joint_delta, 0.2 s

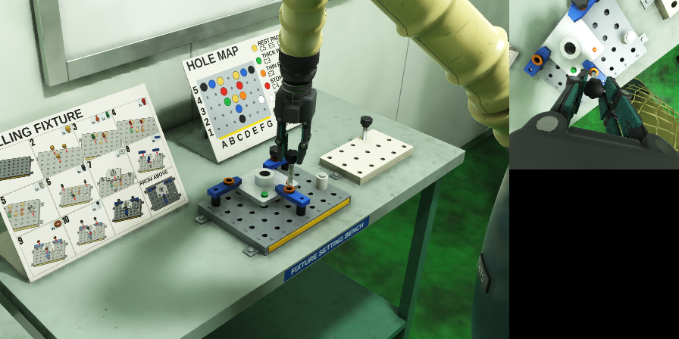R joints 134 -11 -49 127 63 -44 11, 498 -501 178, 0 -1 -100, -99 17 0, 30. Torso joints 700. Camera 488 776 913, 6 -85 -53, -100 -9 3

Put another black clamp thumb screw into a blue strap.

R498505505501508507495471
